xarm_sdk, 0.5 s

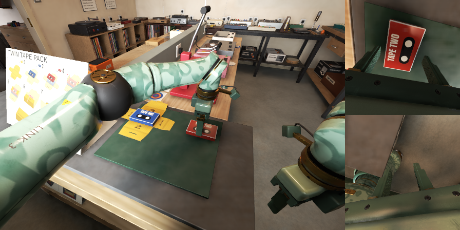R 368 -196 77, -1 1 -100, 43 -90 -1, 45. L 618 -14 51, 0 -1 -100, -98 17 0, 87. Base. Camera 194 16 424, 76 15 -63, 19 -98 0
right.set_servo_cartesian([368.4, -196.2, 76.6, -179.4, 0.6, 25.6])
right.set_gripper_position(351)
left.set_servo_cartesian([618.1, -13.7, 50.8, 179.9, -0.4, -100.1])
left.set_gripper_position(673)
base.move(0.0, 0.0, 0.0)

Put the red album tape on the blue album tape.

right.set_servo_cartesian([368.4, -196.1, 76.6, -179.4, 0.6, 25.6])
left.set_servo_cartesian([619.8, -17.0, 27.1, 180.2, -0.2, -100.1])
